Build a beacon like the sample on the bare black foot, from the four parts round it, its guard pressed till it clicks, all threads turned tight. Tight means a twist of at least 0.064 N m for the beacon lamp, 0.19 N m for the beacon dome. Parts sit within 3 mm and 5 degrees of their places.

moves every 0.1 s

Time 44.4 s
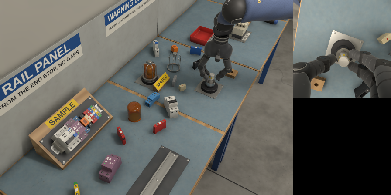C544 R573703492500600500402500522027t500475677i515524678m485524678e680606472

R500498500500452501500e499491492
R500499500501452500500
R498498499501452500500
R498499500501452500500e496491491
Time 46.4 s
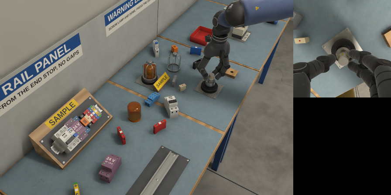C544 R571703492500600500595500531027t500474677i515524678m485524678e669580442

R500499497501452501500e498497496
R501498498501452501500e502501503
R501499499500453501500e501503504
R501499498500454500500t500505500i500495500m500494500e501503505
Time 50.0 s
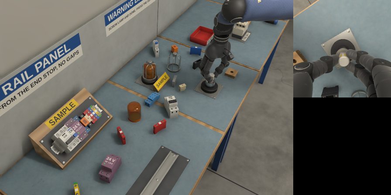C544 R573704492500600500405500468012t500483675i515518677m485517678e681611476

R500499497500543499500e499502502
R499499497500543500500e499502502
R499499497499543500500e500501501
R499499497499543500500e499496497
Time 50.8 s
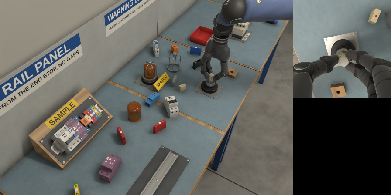C544 R572704491500600500438500579013t500482676i515518677m485517678e680609474

Rt500498500i500503500m500503500
R500499499500490500500t500496500i500504500m500504500
R500499499500470501500i500504500
R500498499500456501500m500503500
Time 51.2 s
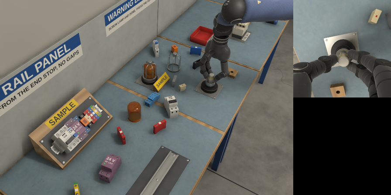C544 R572704491500600500428500569021t500479676i515522677m485521678e681608474

R501498500501452500500t500498500m500502500e499492494
R501498500501452500500t500497500i500501500m500502500
R500498500500452500500e498491493
R500499501500452500500t500498501
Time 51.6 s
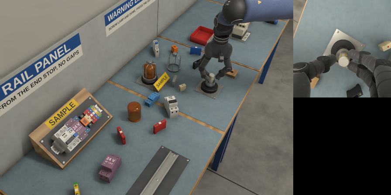C544 R573704492500600500401500513025t500476676i515523677m485523678e680604471

R499499500501451501500e497490491
R499499500501452501500
R499498500501452501500e497490491
R499498500501453500500
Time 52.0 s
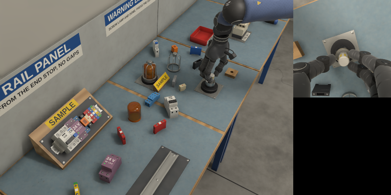C544 R573704493500600500423500436027t500475677i515523678m485524678e679599466

R499499499501452500500i500501501e494490490
R498499499500450501500
R498498499500450501500e495489488
R498498499501451501500
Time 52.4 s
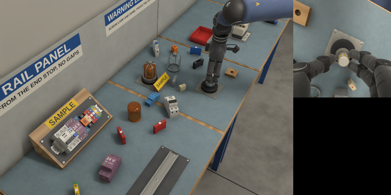C544 R572704493500600499487499401027t500475677i515524678m485524678e677594461

R498498498501449501500
R498499498501450500500e492488487
R498498498501450500500
R498498497501450501500e492487485
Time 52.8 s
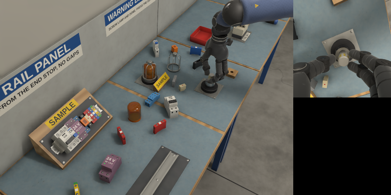C544 R571704493500600500559500420027t500475677i515524678m485524678e674588454

R499498498501449501500
R500498497501449501500
R500498497500449501500e492489484
R500499497500447500500
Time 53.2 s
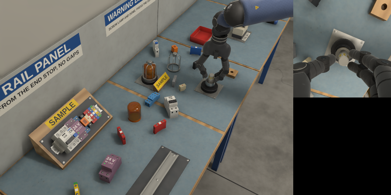C544 R571704492500600500599500484027t500475677i515524678m485524678e671582446

R499498497501447500500
R500498497501450501500e495494490
R501498497500451501500e500499498
R501499498500452501500e501502502
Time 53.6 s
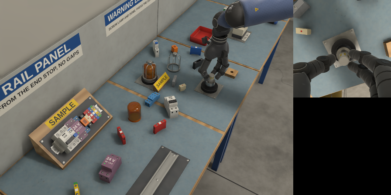C544 R571704491500600500581500558027t500475677i515524678m485524678e668579440

R500499499501452501500e500502503
R500499498501453500500e500502503
R501498497501453500500e500502502
R501499498500456500500t500508500i500492500m500493500e501502502
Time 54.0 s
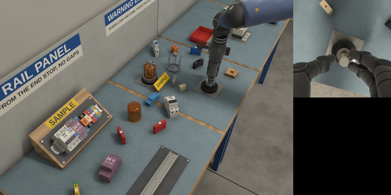C544 R572704491500600501522499597027t500475677i515524678m485524678e669579440

R501498499500464500500t500501499i500498499m500499500e500501503
R501499499500475500500t500505498i500495498m500496499
R500499499500488500500t500505500i500494500m500495500
Rt500503501i500496501m500496501
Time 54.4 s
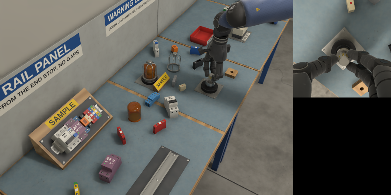C544 R572704491500600500484500599017t500480676i515519678m485519678e668578440

Rt500503501i500502500m500500501
Rt500502499i500498499m500498499
R499500498500510500500t500506497i500494497m500495497e507512518
R498500498500530500500t500507496i500491497m500493497e519530543
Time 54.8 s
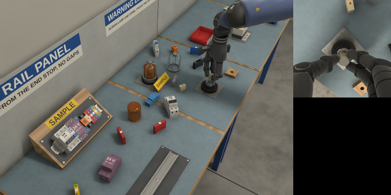C544 R572704491500600500489500599014t500483676i515519678m485519678e670580442

R499500500500545500500t500506497i500493497e519534547
R499499500499551499500t500506497m500492497
R498499498499551499500t500509496i500494498
R498499499500552499500
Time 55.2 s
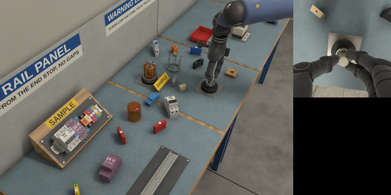C544 R571704492500600500549500587013t500482675i515517677m485517677e676591457

R499499500500551499500t500509497m500492498
R499499500500551499500e502515515
R499499500500551500500
R499499500500551500500e502514514
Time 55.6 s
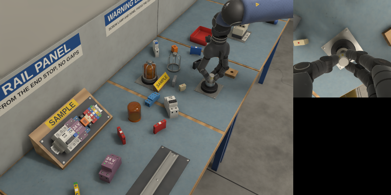C544 R571704492500600501598500519012t500482675i515517677m485517678e677597464

R500499500499550499500
R500499500499549499500
R500500500500549500500e502514512
R501499500500548500500
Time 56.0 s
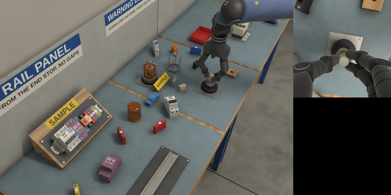C544 R571704493500600500584500447012t500482675i515517677m485517678e678602469

R501499499500548499500
R501500499499549499500e500512511
R501499499499548500500
R501499499500548500500
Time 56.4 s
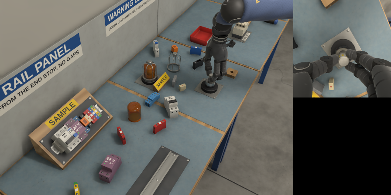C544 R572704493500600500535500406012t500482676i515517677m485517678e680607473

R501500499500548499500e500511508
R501500498499547499500e499507505
R501499498499538499500e499497497
R500499498500530500500e498486489
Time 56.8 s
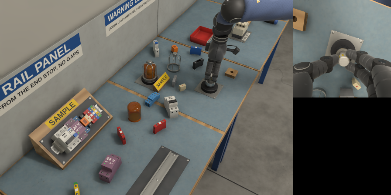C544 R572704493500600500461500408012t500483675i515517677m485517678e680609474

R500499498500526500500e498482486
R500499498500525500500e498490492
R500499498500525500500
R500499498500524500500e500500500
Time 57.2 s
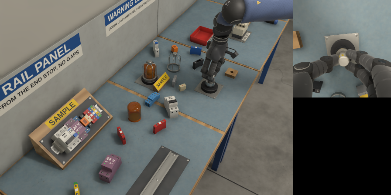C544 R572704493500600500429500430012t500482675i515517677m485517678e680604470

R500499498500518500500e498494495
R500499498500511500500e498495495
R500499498500508500500
R500499499500498500500
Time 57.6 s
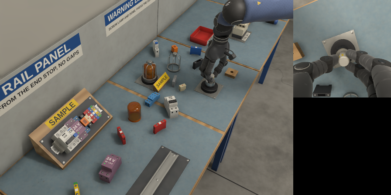C544 R573704493500600500416500446012t500482675i515517677m485517678e680602468

hold
hold
hold
hold
R499499498500506500500t500505498i500497499m500495497
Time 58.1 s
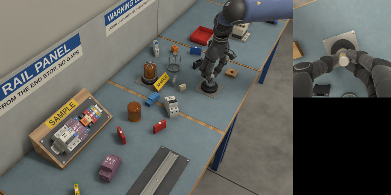C544 R573704493500600500418500442012t500483675i515517677m485517678e680602468

R500499498500512500500
R500499498500514500500t500506498m500494498
R500499498500514500500t500507497i500496499m500492497
R499499498500514500500t500508497i500495499m500491497
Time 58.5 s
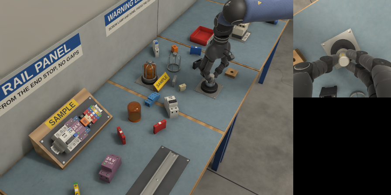C544 R573704493499600500410500457013t500482675i515517677m485518678e680604470

R499499498500513500500t500509497
R500499498500510499500
R500499499500497500500i500495498
R499499499
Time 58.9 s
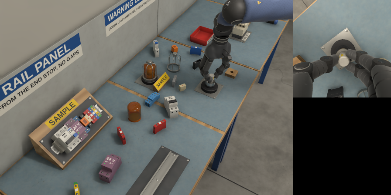C544 R573704492500600500405500468012t500483675i515517678m485518677e680605471

hold
hold
hold
R499499498500499500500t500506498i500496499m500494498
R499499499500498500500t500501500i500499500m500499500
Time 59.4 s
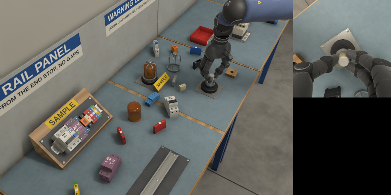C544 R573704492499600500406499465012t500482676i515517677m485517677e681605471

R500499499501495500500t500499500i500501500m500501500
R500499499501493500500t500498500i500503500m500503500
R499499499500495500500t500497500i500504500m500504500e500506505
Rt500494500i500506500m500506500e501513510
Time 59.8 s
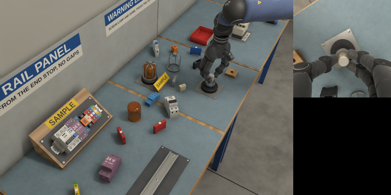C544 R573704493499600500409500458019t500479676i515520678m485521678e680605471

Rt500490500i500509500m500508500e501516513
R500498498t500496500i500503500m500502500e501515513
R500489498t500491500i500509500m500508500e500498499
R499477499500499500500t500485500i500515500m500515500e498487489
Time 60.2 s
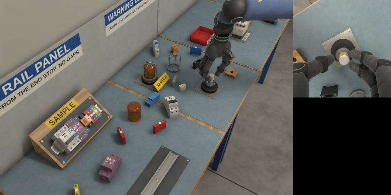C544 R573702493499600500409499458037t500470676i515529678m485528678e681608474

R495471496501495500500t500482500i500518500m500518500e494487489
R490474493501490500500e489489491
R484483491500485500500e483491491
R479492489500482500500
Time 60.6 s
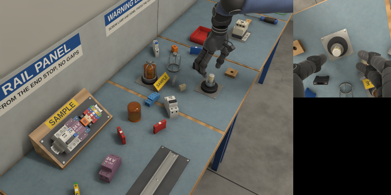C544 R567693490499600500418499443067t500454676i515544678m485543678e677602468

R477498487500482500500
R476498486501481500500
R476499486501481500500
R476499486500481500500
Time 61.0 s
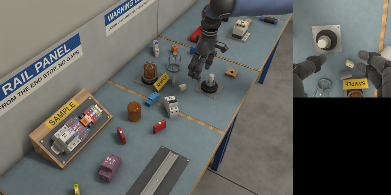C544 R557693484500600500438500422068t500454676i515544678m485544678e667600465

R477499487500482500500e478496493
R477499487500482500500e479495492
R477499486501482501500e479497492
R477499486501482501500
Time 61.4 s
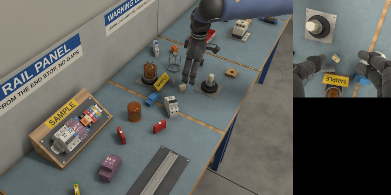C544 R547693479500600501462501408068t500454676i515544678m485544678e657598461

R477498487500481500500
R476498486500481500500
R476499486500482501500
R477499486500482501500
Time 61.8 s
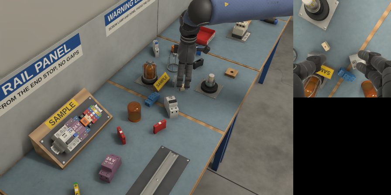C544 R538693474500600500486500401068t500454676i515544678m485544678e648596457

R477499487500482500500
R476499487501481500500e477497487
R476499486501481501500e479496486
R477498486500482501500
